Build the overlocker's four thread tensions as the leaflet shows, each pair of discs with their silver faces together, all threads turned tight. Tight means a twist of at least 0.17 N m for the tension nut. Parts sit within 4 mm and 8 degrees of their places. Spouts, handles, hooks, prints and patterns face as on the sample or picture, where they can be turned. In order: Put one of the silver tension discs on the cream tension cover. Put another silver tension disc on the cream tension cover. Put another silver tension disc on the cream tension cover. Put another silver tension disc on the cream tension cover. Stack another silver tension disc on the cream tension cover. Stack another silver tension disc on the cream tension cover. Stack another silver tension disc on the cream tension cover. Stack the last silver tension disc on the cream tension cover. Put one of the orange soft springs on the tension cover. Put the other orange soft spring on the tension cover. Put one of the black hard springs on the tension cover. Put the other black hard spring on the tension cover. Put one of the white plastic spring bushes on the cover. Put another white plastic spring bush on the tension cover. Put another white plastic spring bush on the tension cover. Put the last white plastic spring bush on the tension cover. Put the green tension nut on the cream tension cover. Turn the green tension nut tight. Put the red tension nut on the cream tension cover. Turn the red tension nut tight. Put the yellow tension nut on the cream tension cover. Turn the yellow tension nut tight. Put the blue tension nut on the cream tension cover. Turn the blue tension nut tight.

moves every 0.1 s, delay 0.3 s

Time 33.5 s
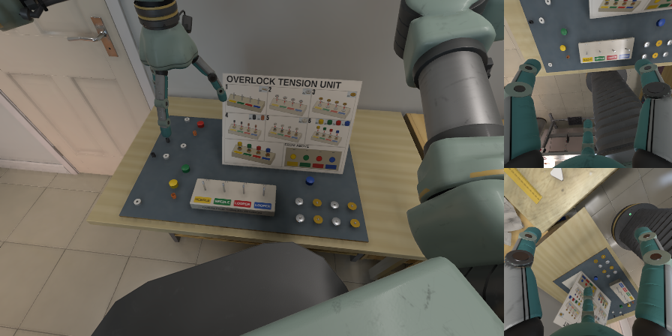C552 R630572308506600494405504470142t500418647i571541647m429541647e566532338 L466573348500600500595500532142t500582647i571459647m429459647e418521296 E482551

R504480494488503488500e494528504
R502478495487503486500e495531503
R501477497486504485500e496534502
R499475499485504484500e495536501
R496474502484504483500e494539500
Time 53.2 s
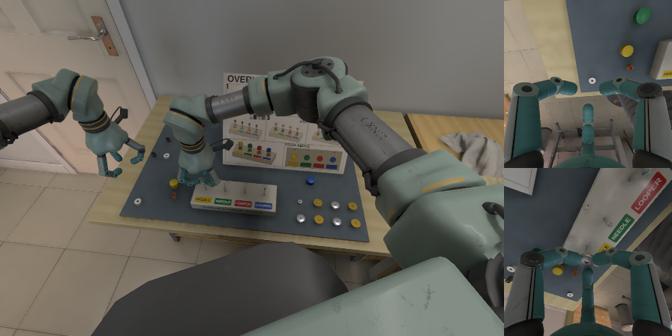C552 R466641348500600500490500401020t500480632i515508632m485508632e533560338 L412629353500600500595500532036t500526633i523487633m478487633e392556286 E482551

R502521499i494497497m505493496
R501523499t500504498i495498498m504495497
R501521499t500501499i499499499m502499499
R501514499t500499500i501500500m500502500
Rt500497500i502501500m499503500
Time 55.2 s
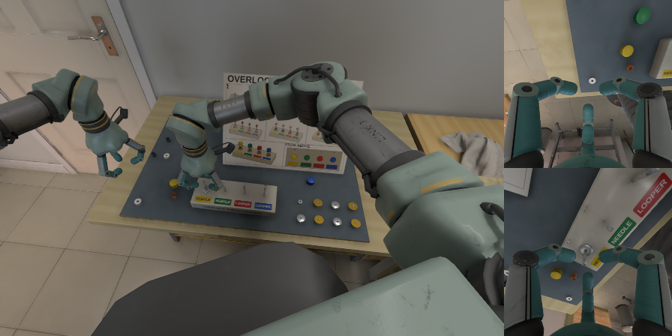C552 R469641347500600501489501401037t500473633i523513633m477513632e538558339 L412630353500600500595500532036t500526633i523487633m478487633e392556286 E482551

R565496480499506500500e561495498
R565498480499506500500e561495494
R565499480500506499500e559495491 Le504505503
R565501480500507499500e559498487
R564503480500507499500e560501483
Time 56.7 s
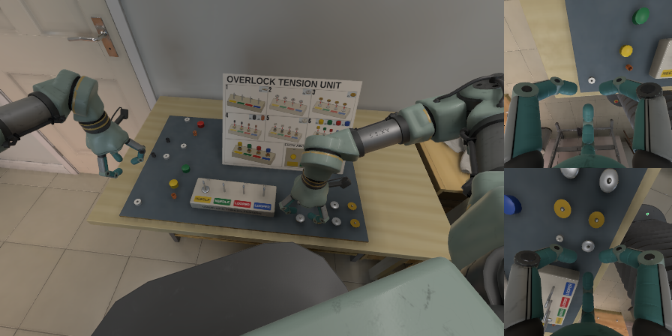C552 R538649327500600500465500406036t500474633i523513633m477513632e601560325 L411630353500600500595500532036t500526633i523487633m478487633e391557286 E482551

hold
hold
hold
R498498499
hold
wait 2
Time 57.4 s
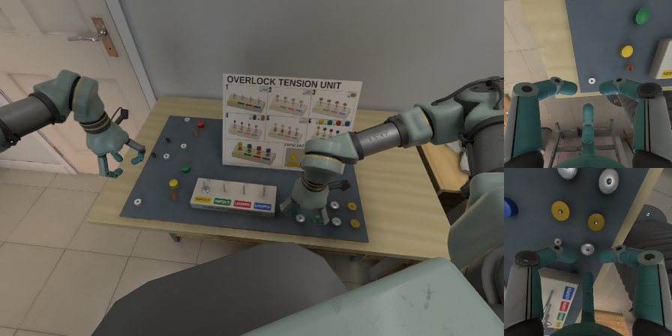C552 R538650327501600500465500406036t500474633i523513633m477513632e601561325 L411630353500600500595500532036t500526633i523487633m478487633e392557286 E482551

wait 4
R500505499
R501511498
R501520498
R501523499t500504500i496498500m504498500
R500521499t500505500
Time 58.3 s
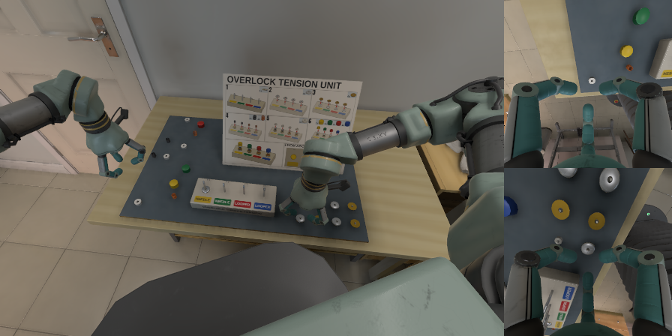C552 R538651327500600500465500406036t500474633i523513633m477513632e601561326 L411630353500600500595500532036t500526633i523487633m478487633e392557286 E482551

R499515499500500501500i496497500m504498500
R499507499t500504500i496497500m504497500
Rt500503500i496497500m504497500
Rt500503500i495498500m504497500
Rt500504500i495498500m504498500
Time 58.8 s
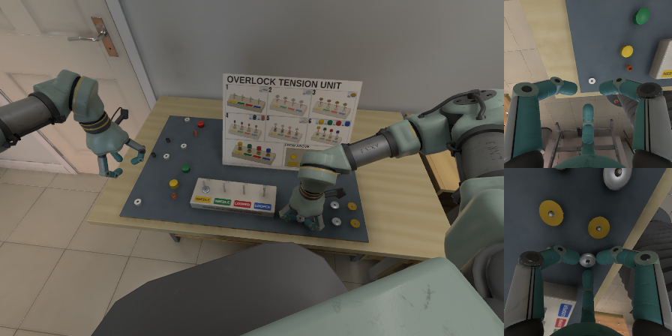C552 R538660327500600500465500406026t500479633i518510633m482511633e600567325 L411630353500600500595500532036t500526633i523487633m478487633e392557286 E482551

Rt500501500i495498500m501500500
Rt500501498i498499498m502499498
Rt500503497i495497496m505497496
Rm506496496
Rt500504498i494497496m507496496
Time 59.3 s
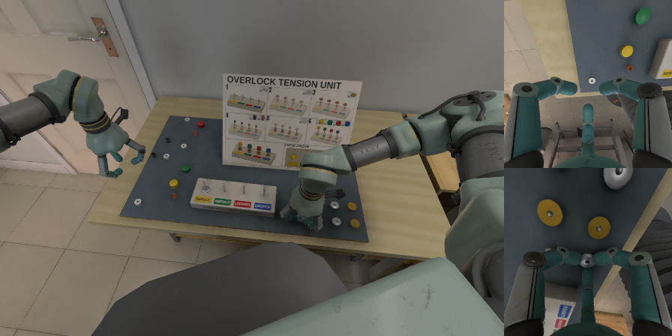C552 R538660327500600500465500406020t500481634i514508634m484509633e600567325 L411630353500600500595500532036t500526633i523487633m478487633e392557286 E482551

Rt500505497
Ri492497495m508495495
hold
R500495499
R500491499
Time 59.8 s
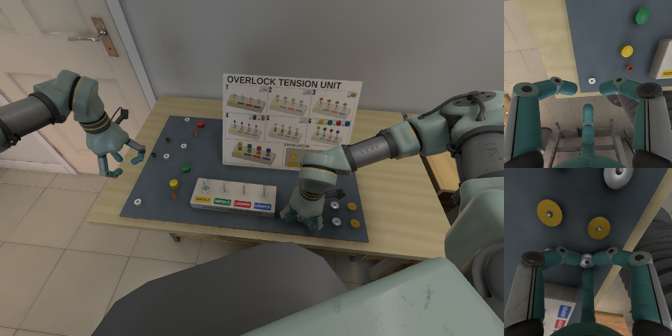C552 R538660327500600500465500406020t500481633i515508633m484509633e600567325 L411630353500600500595500532036t500526633i523487633m478487633e392557286 E482551

R500486499
R499482499
R494472501500499500500e497483505
R487462504500497500500e490477509
R473458508500495500500
R460459512500493499500
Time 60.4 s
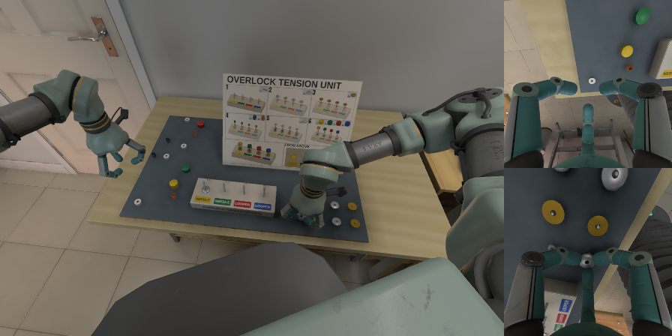C552 R538657327500600500465500406020t500481633i515508633m484509633e601565325 L411630353500600500595500532036t500526633i523487633m478487633e392557286 E482551

R448468516500493499500
R441478518500493500500
R438488519500493500500
R437494519500493500500m507494495
R437498520500493500500
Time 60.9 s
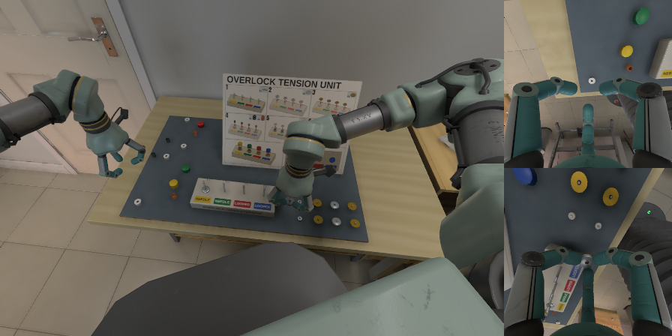C552 R526641331500600500472500404020t500481633i515508633m484509633e591555332 L411630353500600500595500532036t500526633i523487633m478487633e392557286 E482551

R437500520500493501500
R441501518501493501500
R447502516501494501500
R461504512501496500500
R475505508500497500500
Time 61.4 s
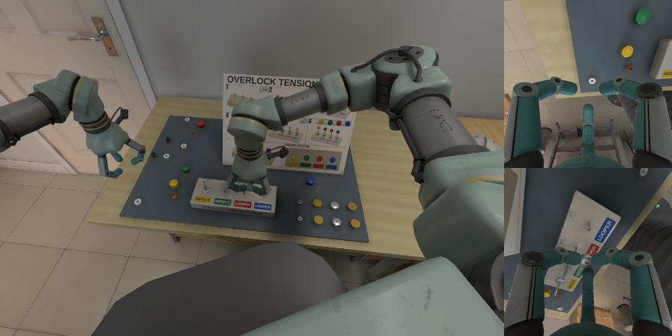C552 R498638340501600499483500401020t500481633i515508633m484509633e564555340 L411630353500600500595500532036t500526633i523487633m478487633e392557286 E482551

R488504504
hold
R500500499501500501500
hold
hold
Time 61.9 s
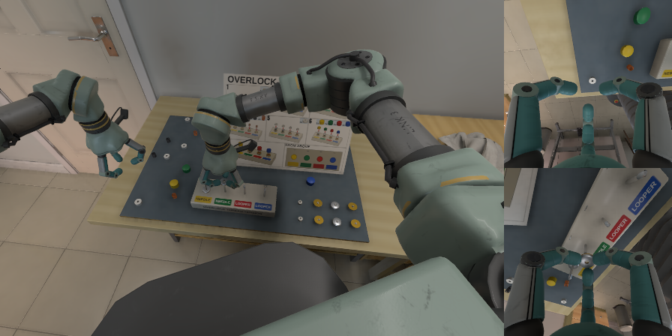C552 R481640346501600500490500401020t500481633i515508633m484509633e547558340 L412630353500600500595500532036t500526633i523487633m478487633e392557286 E482551

hold
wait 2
R501499500
R502500501i492498495m507493495
R502502501
R501503500
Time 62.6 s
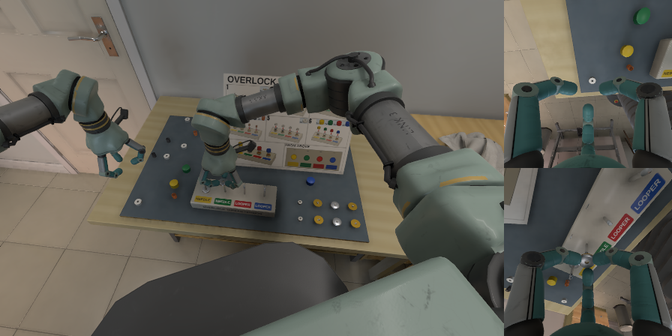C552 R481640346500600500490500401020t500481633i515508633m484509633e548558340 L412630353500600500595500532036t500526633i523487633m478487633e392557286 E482551

R501504499
R500505499e495501500
R501506499e494502500
R500507499e496506499
R501511499e497512498
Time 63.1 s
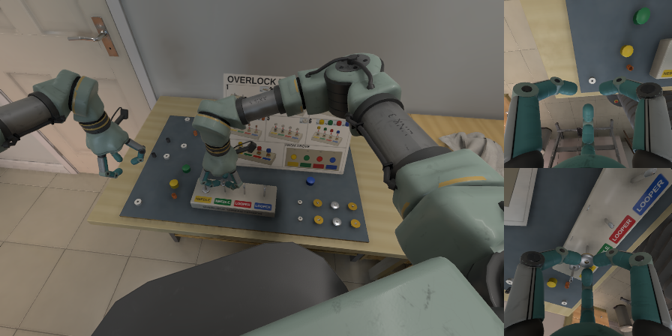C552 R481642346500600500489500401020t500480633i514509632m484508633e548559340 L412630353500600500595500532036t500526633i523487633m478487633e392557286 E482551

R501517499e495514498
R501521499i494496496
R501523499t500504498i495497497m506496496
R501516499t500501499i498499499m502499499
R501510499t500499500i500501500m499501500
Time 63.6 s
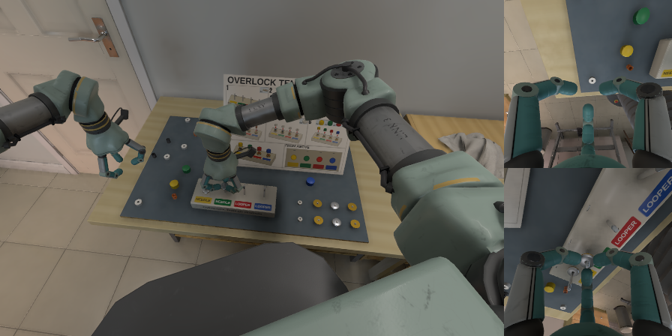C552 R481649346500600500490500401020t500480633i514509632m484507633e546563340 L412630353500600500595500532036t500526633i523487633m478487633e392557286 E482551

Rt500497500i502502500m498501500
Rt500496500i503502500m496502500
Rt500495500i504503500m495503500
Rt500492501i507503500m494504500
Rt500493501m496503500
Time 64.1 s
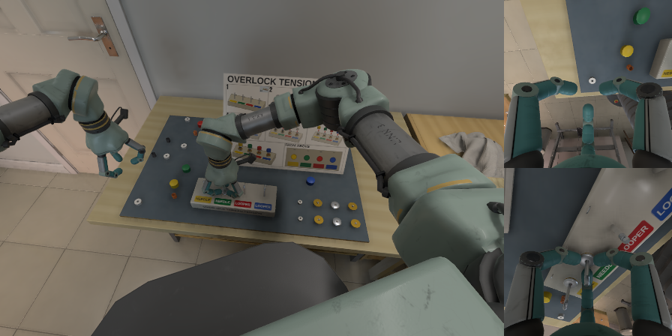C552 R481653346500600500489500401022t500479632i515510632m483508633e546566339 L412630353500600500595500532036t500526633i523487633m478487633e392557286 E482551

Rt500494501
R501499500t500495501m500501500
R501494500m500501500
R501486500
R501475499t500499501
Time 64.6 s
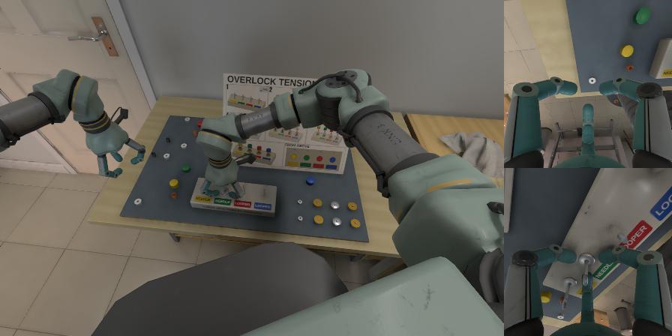C552 R481653346500600501489501401037t500473632i522513632m477512633e546565339 L412630353500600500595500532036t500526633i523487633m478487633e392557286 E482551

R503466499t500503500
R515465497t500504500
R530469496
R547479494
R559487493t500501500
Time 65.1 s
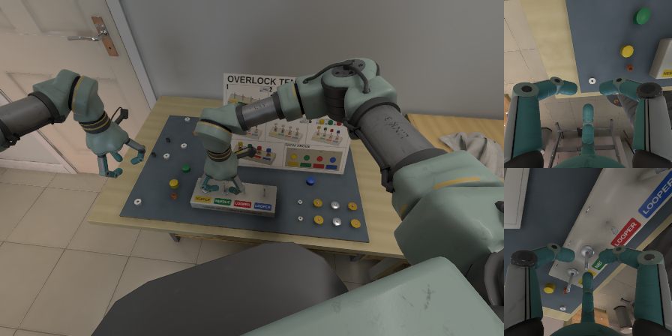C552 R483643346500600501489501401037t500472633i522513632m477513633e549559340 L412630353500600500595500532036t500526633i523487633m478487633e392557286 E482551

R565494493
R567496492
R566498492
R566498492
R566499492
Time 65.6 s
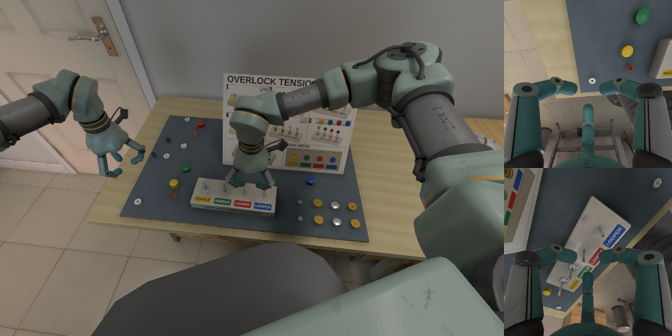C552 R507638344499600501489501401036t500474633i522513632m477513633e573553338 L411630353500600500595500532036t500526633i523487633m478487633e392557286 E482551

R565499492
R565500492e554495470
R565502492e552494467
R565506492
R563511492
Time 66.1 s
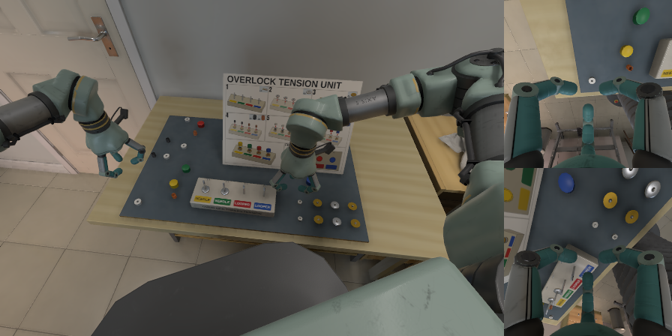C552 R533638341499600500489500401036t500474633i522513632m477513633e595552330 L411630353500600500595500532036t500526633i523487633m478487633e392557286 E482551

R556519493
R545525494
R529525496
R515520498
R504511499500500499500
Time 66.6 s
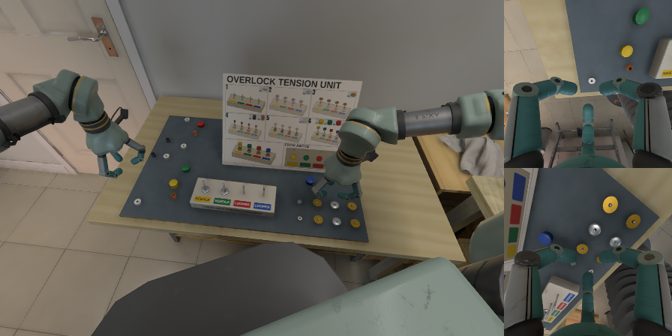C552 R562644338499600500490500401036t500474633i522513632m477513633e619553311 L411630353500600500595500532036t500526633i523487633m478487633e391557286 E482551

hold
hold
hold
R500504498
R500510499
